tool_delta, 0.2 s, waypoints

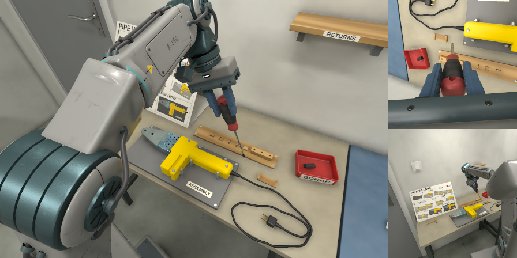R 66 349 377, 36 90 -23, -85 42 32, 31. Camera 567, -2 74 67, 100 3 0

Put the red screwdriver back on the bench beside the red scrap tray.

R463471525516504471491
